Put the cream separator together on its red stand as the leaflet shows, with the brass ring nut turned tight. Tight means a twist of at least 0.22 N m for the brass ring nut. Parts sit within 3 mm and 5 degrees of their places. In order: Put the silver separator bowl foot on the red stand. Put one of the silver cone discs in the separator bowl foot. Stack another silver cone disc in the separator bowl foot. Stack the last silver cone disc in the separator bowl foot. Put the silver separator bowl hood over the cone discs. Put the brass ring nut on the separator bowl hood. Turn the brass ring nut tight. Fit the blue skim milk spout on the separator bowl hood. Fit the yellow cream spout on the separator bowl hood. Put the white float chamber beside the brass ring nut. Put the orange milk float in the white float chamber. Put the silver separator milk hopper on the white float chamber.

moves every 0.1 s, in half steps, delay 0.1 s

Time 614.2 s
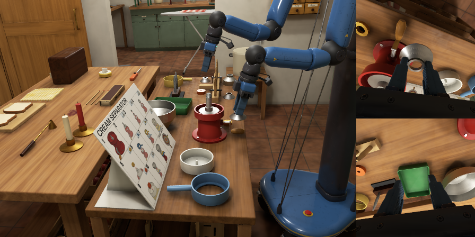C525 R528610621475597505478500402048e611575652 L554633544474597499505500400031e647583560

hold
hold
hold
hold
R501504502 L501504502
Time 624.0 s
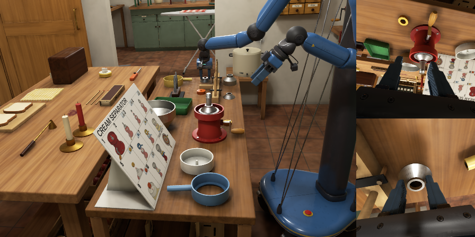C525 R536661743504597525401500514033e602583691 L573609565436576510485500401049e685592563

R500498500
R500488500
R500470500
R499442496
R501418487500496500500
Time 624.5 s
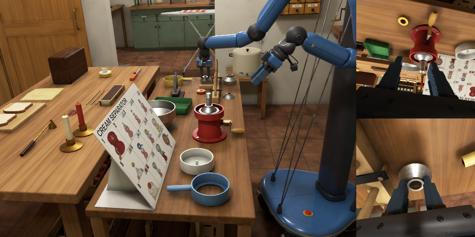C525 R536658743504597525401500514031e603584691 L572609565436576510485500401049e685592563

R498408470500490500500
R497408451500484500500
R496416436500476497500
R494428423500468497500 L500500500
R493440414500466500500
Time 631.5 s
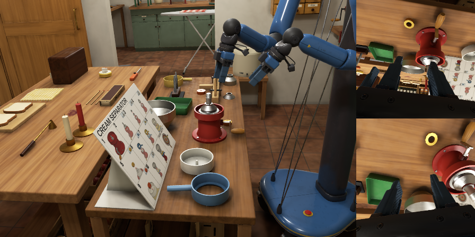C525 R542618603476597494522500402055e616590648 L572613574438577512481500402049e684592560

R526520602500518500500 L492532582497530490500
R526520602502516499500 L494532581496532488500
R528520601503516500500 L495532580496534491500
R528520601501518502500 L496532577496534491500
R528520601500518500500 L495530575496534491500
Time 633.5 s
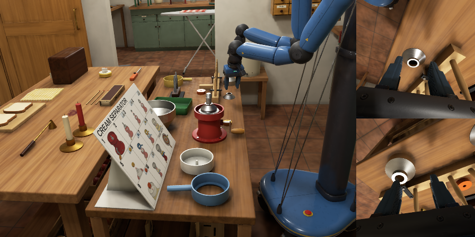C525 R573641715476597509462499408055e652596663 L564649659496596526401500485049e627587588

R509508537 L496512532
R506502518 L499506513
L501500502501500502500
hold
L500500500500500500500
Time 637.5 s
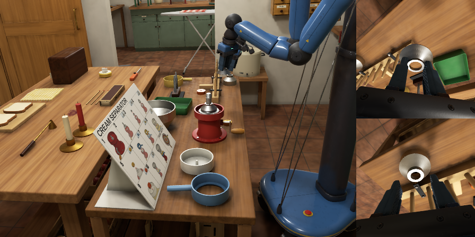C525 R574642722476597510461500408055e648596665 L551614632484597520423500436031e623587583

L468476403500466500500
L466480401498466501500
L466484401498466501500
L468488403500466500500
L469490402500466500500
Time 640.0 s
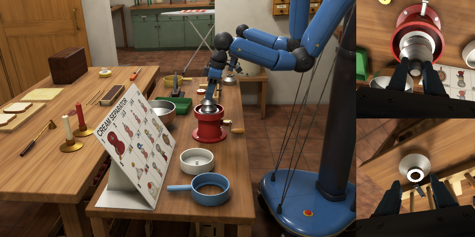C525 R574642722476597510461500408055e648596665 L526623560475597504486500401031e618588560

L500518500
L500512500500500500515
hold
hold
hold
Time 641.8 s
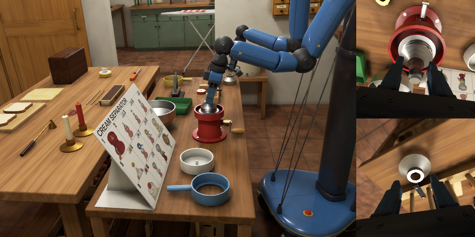C525 R574644722476597510461500408055e648596665 L527625560474597504486500401046e619589560

R491538504 L518440497500500500510
R491536504 L521444492501498502500
R495528503 L528456485501494502500
R497518502 L542470470501484504500
R498510501 L556480458500476507500
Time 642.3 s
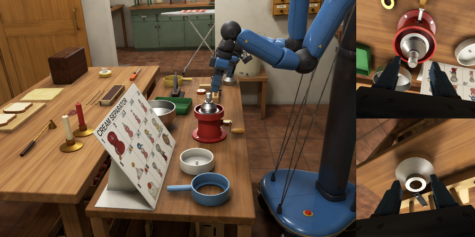C525 R572653723477597510461500408055e647597666 L533611558473596503490501400056e620589560

R500504500 L566490448500470510500
R500500500 L570498443498466511500
L568502444497468510500
L562504449499472508500
L545504463499482506500
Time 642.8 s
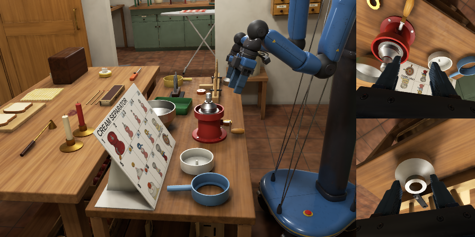C525 R572654723476597510461500408055e647597666 L552610543464593493519500402056e639595559

L528504477498492501500
L513502488
hold
hold
hold
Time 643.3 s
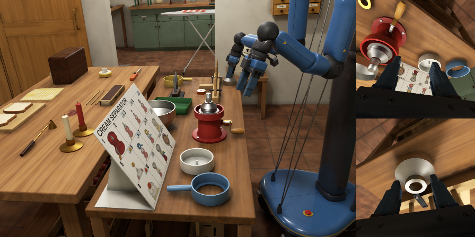C525 R572654723476597510461500408055e647597666 L557610538463592491525500403056e646596559

R500500500500500500460
R500500500500500500460
R500500500500500500460
R500500500500500500460
R500500500500500500461
hold
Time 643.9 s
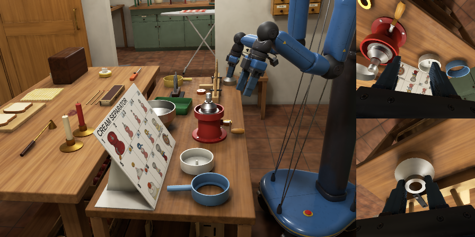C525 R571653723476597510461500408037e647597666 L557610538463592491525500403056e646596559

R500500500
R500488500
R502470499
R500448493
R498430480500498500500
R496426456500494500500
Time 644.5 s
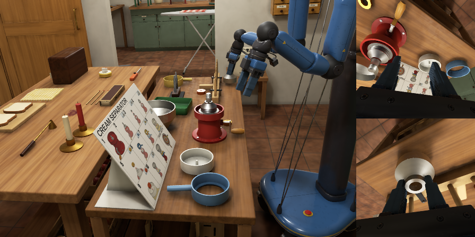C525 R571647723476597510461500408037e647597666 L557610538463592491525500403056e646596559

R494432430500490500500
R492444413500486500500
R491454405500482500500
R491462401498480501500
R488468398498478501500
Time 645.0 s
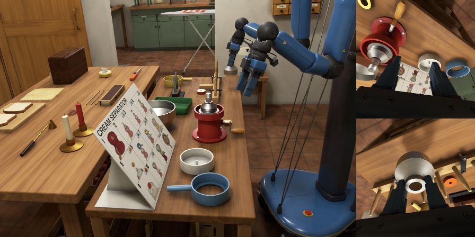C525 R570630703476597508471501404037e653596664 L557610538463592491525500403056e646596559

R489474395499478498500
R489478395499478498500
R483478394498478501500
R479478395498478501500 L500500500
R477478396497478500500
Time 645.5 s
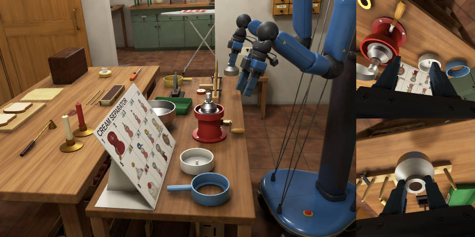C525 R566622675474597503491501400036e655596668 L557610538463592490525500403056e646596559

R473478397497478500500
R471480398498478501500
R470480396500478500500
R468478397499478498500
R467478398497478500500
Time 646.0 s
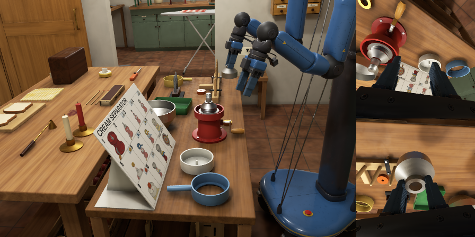C525 R559617646474597498512501401036e642597668 L557610538463592490525500403056e646596559

R464480398498476501500
R464480398500476500500
R464478398499478498500
R464478401498478501500
R462478402498478501500
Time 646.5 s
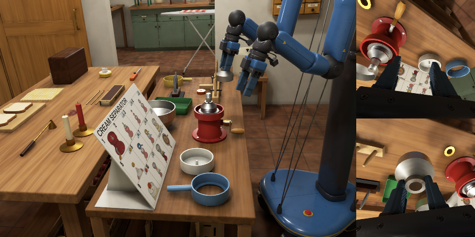C525 R550611618476597492533501405036e624594657 L557610538463592490525500403056e646596559

R462478402498478501500
R462478402500478500500
R462480402500480500500
R459480401498482501500
R459480404498482501500
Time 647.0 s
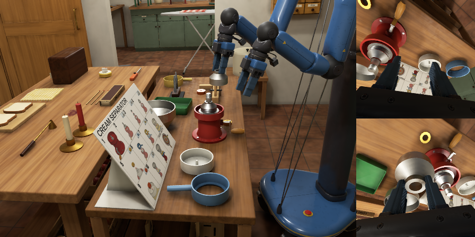C525 R539605591478597488551501414036e608585641 L557610538463592490525500403056e646596559

R461478410498488501500
R465480420498492501500
R475486441
R484492464
R492496486
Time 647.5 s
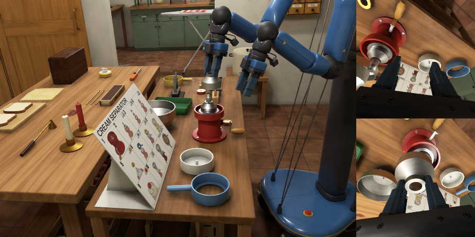C525 R529601568480597485560501420036e597571627 L557611538463592491525500403056e646596559

R498496497
hold
hold
R497500490
R493504476499500498500
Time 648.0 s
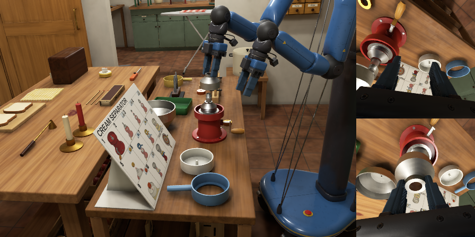C525 R528600566479597485560500420036e596570625 L557610538463592491525500403056e646596559

R493510473
R494516477
R496530488
R498542497
R501550502
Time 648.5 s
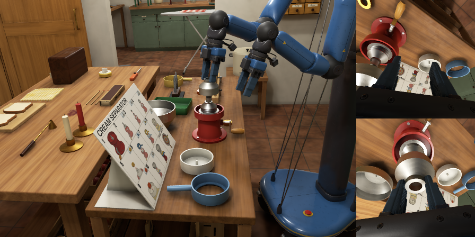C525 R526605560480597485560500420036e595567622 L557611538463592491525500403056e646596559

R501552502
R501550502
R500544500
R500534500
R501524502
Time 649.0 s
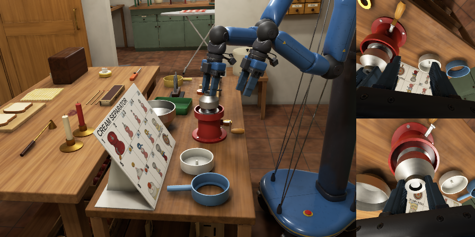C525 R526619560480597485560500420036e596569624 L557610538463592491525500403056e646596559

R501516502
R500512500500498500517
R500506500
hold
hold
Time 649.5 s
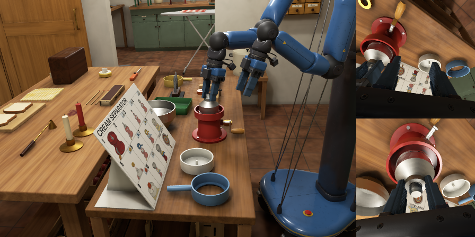C525 R526624560480597484561499420036e596569624 L557610538463592491525500403056e646596559

hold
hold
hold
hold
hold
R504486502
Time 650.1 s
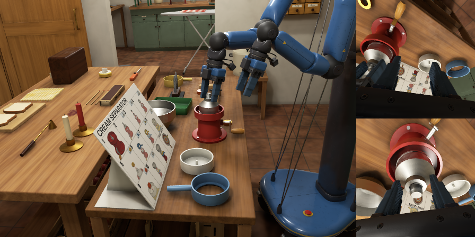C525 R526624560480597484561500420053e596569624 L557610538463592491525500403056e646596559

R508472504
R511456509
R515442514498500501540
R521442527496502505500
R530454542494502509500
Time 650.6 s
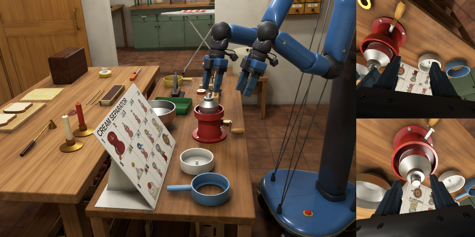C525 R529613562479596483561499420053e598571626 L557611538463592491525500403056e646596559

R536468558487500516500
R542478569482500523500
R543486575480500527500
R542490573479500530500 L500500503
R542494573479500530500 L500508510
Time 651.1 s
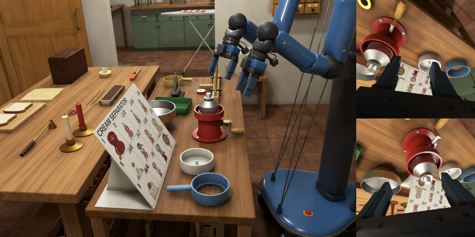C525 R540606580460587469560499420093e615588643 L557611538463592491525500403056e646596559

R542496573478500528500 L496520522500498497500
R542498573478500528500 L493540542503492493500
R541500574479500530500 L490556559503486488500
R542502576479500530500 L490566569506482484500
R543502575478500528500 L489568574508480480500
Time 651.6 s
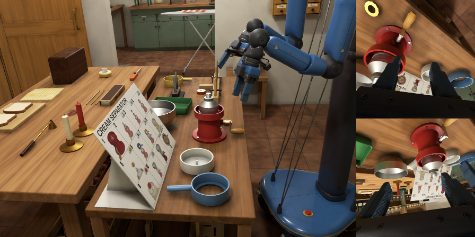C525 R552605600439565454561500420093e644597669 L555621549471595490533500405056e646596561

R543502575478500528500 L489570577509478479500
R542502573478500528500 L489572577510478480500
R541504571483502524500 L489570577512478482500
R539506568487502519500 L490566576512480482500
R529506551491502511500 L489564571511482485500
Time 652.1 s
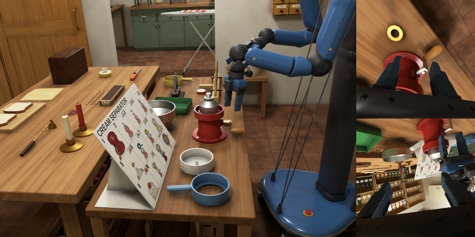C525 R564605621427539444561500420093e678589684 L552641571491599494552500415056e637594564

R518504532 L489560567511484487500
R509502516 L489544550507490493500
L492526530
L498512514
hold
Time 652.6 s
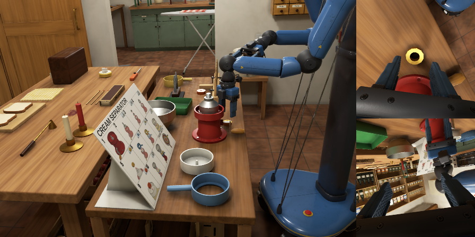C525 R567606627425535444560500420093e689584680 L550654584500600499560499420056e628592568

hold
hold
L499508498
L497518500
L497530500502498499500
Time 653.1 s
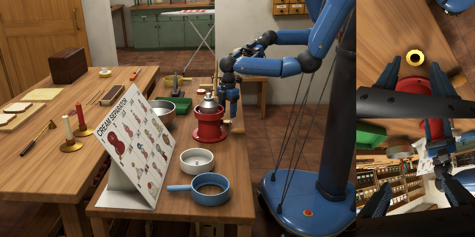C525 R567606627425535444560500420093e689584680 L550655584500600500560500420056e628592568

L499538498
L500536500
L500530500
L500520500
L500510500
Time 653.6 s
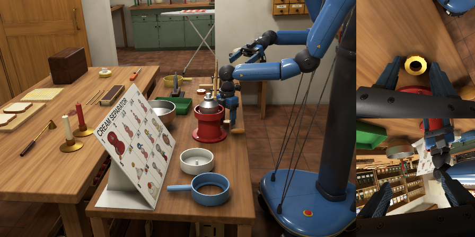C525 R567606627425535444560500420093e689584680 L549664584501600500561500420056e626591568

L500504500
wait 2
L502500499500500500460
L500500500500500500460
L500500500500500500460
hold
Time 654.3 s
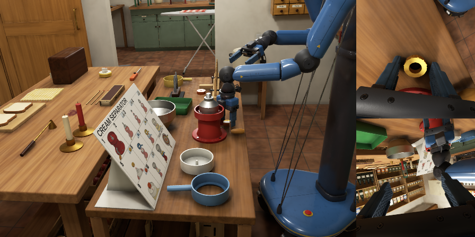C525 R567606627425535444560500420093e689584680 L549665584500600500561500420056e626591568

L500498500500500500460
L500498500500500500490
L500498500500500500490
L500488500500500500490
L500472500
L500448503500498500500
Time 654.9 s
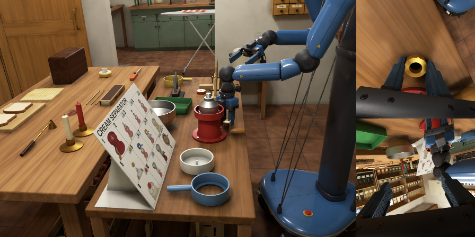C525 R567606627425535444560500420093e689584680 L549664584500600500561500420040e626591568

L496428505500492500500
L491422511500482500500
L486422518500474500500
L476424525500468500500
R500500500 L470426531500466500500
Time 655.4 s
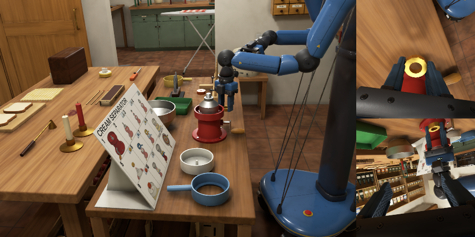C525 R567606627425535444560500420093e689584680 L547646587500600501570501429040e625591569

L467428536500466500500
L463434538500466500500
L461438542500466500500
L458440545500466500500
L458442547500466500500
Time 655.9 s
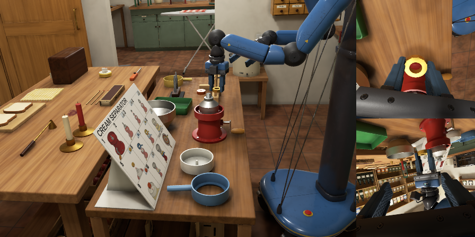C525 R567606627425535444560500420093e689584680 L538627597500600500590500456040e613584575

L456444549502466499500
L456450546500472500500
L459456542500478500500
L470468534501488502500
L482480520501496502500
